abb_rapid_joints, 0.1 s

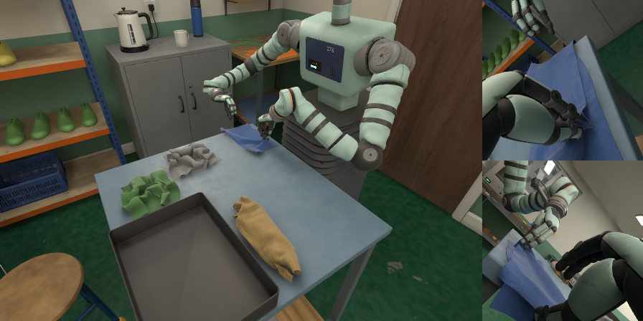R joints 13 51 -14 100 154 -76 -67, 401 -197 34, 6 71 -70, 7 70 71, 44, tips 13 11 104, 18 68 105, 4 68 105. L joints 40 31 -41 125 78 -97 31, 375 15 30, 0 1 -100, -34 94 1, 0, tips 16 -33 106, 23 -42 105, 7 -41 106. Torso joints 202. Base. Camera 912 711 576, -42 -68 -60, -85 53 -1
T_ROB_R: MoveAbsJ [13.2,51.2,-13.7,99.8,153.5,-76.4,-66.7], vmax, fine, tool0;
T_ROB_R: g_MoveTo 44.2;
T_ROB_R: Set_thumb [12.6,10.8,104.5];
T_ROB_R: Set_index [17.8,67.7,105.2];
T_ROB_R: Set_middle [3.6,67.6,105.2];
T_ROB_L: MoveAbsJ [40.5,30.8,-41.1,124.9,77.6,-97.1,30.8], vmax, fine, tool0;
T_ROB_L: g_MoveTo 0.0;
T_ROB_L: Set_thumb [15.8,-33.5,105.7];
T_ROB_L: Set_index [23.4,-42.0,105.2];
T_ROB_L: Set_middle [6.9,-41.2,106.3];
Set_torso [201.8];
Set_base [0.0,0.0,0.0];

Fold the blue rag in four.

T_ROB_R: Set_thumb [13.1,10.9,104.4];
T_ROB_R: Set_index [17.8,67.6,104.8];
T_ROB_R: Set_middle [3.8,67.1,104.9];
T_ROB_L: MoveAbsJ [46.9,32.0,-43.2,125.0,85.2,-103.3,36.4], vmax, fine, tool0;
T_ROB_L: Set_thumb [15.7,-58.3,94.7];
T_ROB_L: Set_index [16.4,-29.8,99.7];
T_ROB_L: Set_middle [4.6,-32.0,101.9];
Set_base [0.0,0.1,0.0];
